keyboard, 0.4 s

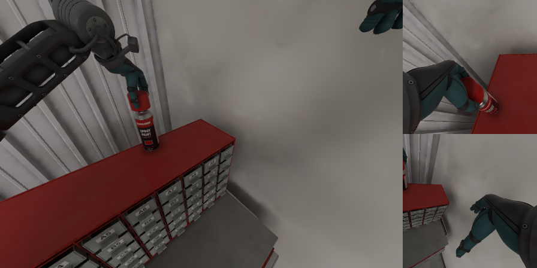R 199 -19 153, 0 100 0, 19 0 98, 96, tips 15 -12 123, 21 106 124, 4 106 125, -13 107 122. L -206 169 442, 1 100 -1, 0 -1 -100, 58, tips 15 -10 124, 21 -83 125, 4 -85 125, -13 -78 121. Base. Camera 793, 0 57 82, 100 0 0

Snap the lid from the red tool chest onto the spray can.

L> d1 f19 x15
